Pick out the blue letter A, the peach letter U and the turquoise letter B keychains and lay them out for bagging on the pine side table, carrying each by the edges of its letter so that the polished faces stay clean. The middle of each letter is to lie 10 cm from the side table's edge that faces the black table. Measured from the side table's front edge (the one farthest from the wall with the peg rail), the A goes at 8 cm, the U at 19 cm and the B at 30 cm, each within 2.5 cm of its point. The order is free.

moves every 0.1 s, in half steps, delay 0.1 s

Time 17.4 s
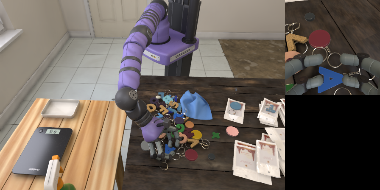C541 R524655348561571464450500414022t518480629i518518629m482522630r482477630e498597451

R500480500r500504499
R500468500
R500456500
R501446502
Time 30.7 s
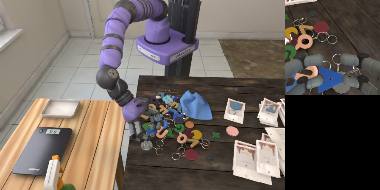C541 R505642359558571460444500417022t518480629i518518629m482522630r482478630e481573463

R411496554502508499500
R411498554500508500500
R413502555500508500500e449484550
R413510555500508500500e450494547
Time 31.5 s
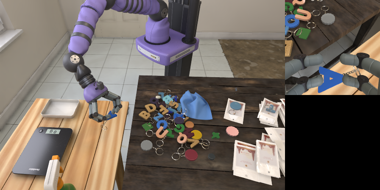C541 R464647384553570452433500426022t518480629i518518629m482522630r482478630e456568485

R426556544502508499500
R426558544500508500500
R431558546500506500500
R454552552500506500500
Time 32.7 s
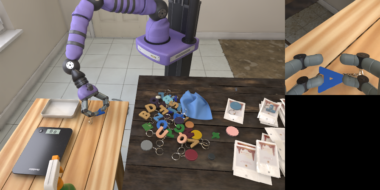C541 R449670410548570448427500432022t518480629i518518629m482522630r482478630e443573502

R519512520
R518514518
R515516517
R510510511
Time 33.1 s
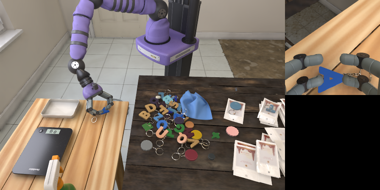C541 R454673415549570448427500432022t518480629i518518629m482522630r482478630e442572505

hold
R500500500t500497500i500503500m500499499r500501499
Rt500492501i500509501m500505500r500495500
Rt500489503i500513502m500509501r500491501
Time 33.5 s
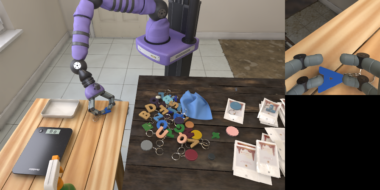C541 R455674415549570448427500432023t518479629i518519629m482523630r482477630e442572506

Rt500491502m500509501r500491501
Ri500507501
hold
Rt500500499m500501500r500499500
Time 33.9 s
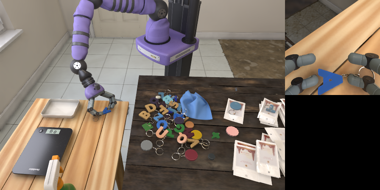C541 R455674415549570448427500432046t518468632i518531631m482531631r482469631e442573506

hold
hold
R502474499
R504446500
R518424500500502500500
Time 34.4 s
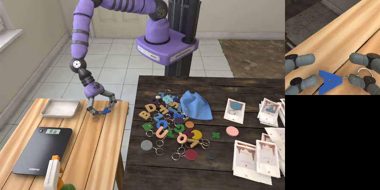C541 R455668415548571448427500432048t518468631i518532631m482532631r482468631e443568507

R534416501500504500500
R547412499500504500500
R554416500502506499500
R564426499502508499500
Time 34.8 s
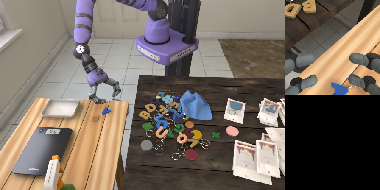C541 R464650415546571447424501435048t518468631i518532631m482532631r482468631e451552510

R578436499501508497500
R588458501501508497500
R597478501503508496500
R600492499503510496500
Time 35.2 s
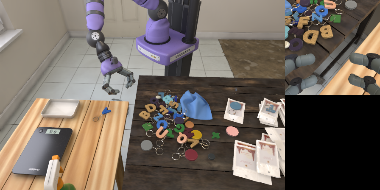C541 R481640415544571445421502439048t518468631i518532631m482532631r482468631e457542512

R602500498501510497500
R603504500501510497500
R601504501501510497500
R601504501501510497500
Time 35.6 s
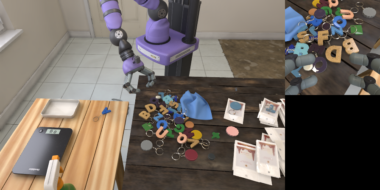C541 R503641415541571442416505446048t518468631i518532631m482532631r482468631e461539510

R597504501501510497500
R585502500501508497500
R564502499501508497500
R538500499
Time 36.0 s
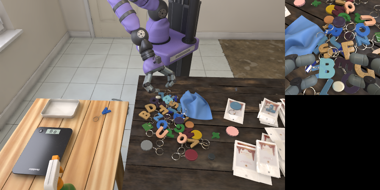C541 R523641414538571440412507452048t518468631i518532631m482532631r482468631e460544504

hold
hold
hold
R504524494t500502500i500498500m500498500r500502500
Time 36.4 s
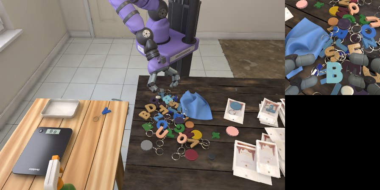C541 R526641414538570440412507453048t518468631i518532631m482532631r482468631e460546502

R505548488i500497499m500497499r500503499
R505552488t500501500i500498500m500498500r500502500
R502542495t500501500
R501530497
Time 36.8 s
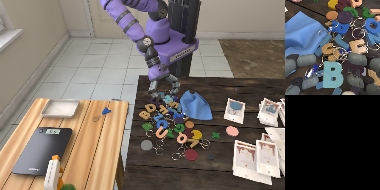C541 R527651412538570440412507453044t518470631i518530630m482530630r482470630e456555497

R499518498
R500508500
hold
hold
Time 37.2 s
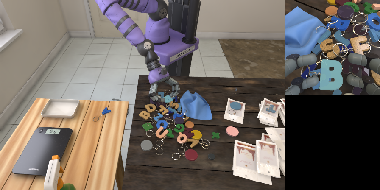C541 R527654412538570440412507453043t518470631i518530631m482530630r482470630e454560494

Rt500505500i500494500m500495501r500505501
Ri500490500m500490500r500510500
Rt500505500i500495500m500495500r500505500
R500504500500502500500i500495500m500495500r500505500
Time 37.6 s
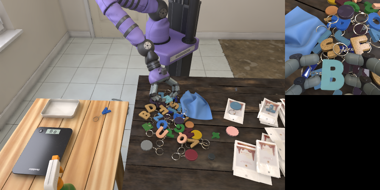C541 R527654412537570440412507453032t518475631i518523631m482524631r482476631e454560494

Rt500502500i500497500m500501500r500499500
Rt500502500
Rt500503500
Rt500499499i500498499m500498499r500503499
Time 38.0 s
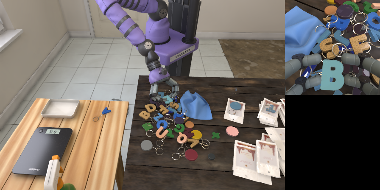C541 R527654412537571439412506454027t518477631i518520631m482525630r482475631e454560494

Rt500501499i500496498m500494499r500506498
Rt500501498i500494497m500493498r500508497
Rt500503499m500492498
Rr500507498
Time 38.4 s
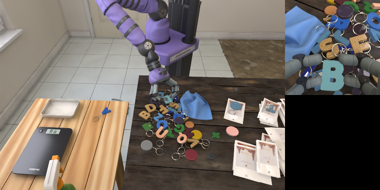C541 R527654412537571439412506454021t518479629i518516628m482524630r482477630e454560494

Ri500498500
hold
hold
hold
R501498502
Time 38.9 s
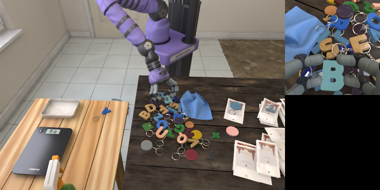C541 R527654412537571439412506454017t518480629i518513628m482524630r482477630e454560494

R501492502
R500480500
R500468500
R500456500
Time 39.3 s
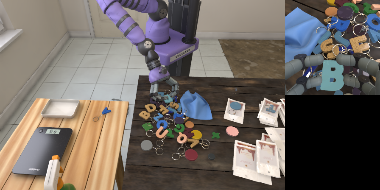C541 R527651412537571440412507454017t518480629i518513628m482523630r482477630e456555496

R500448500
R500456500
R500478500
hold
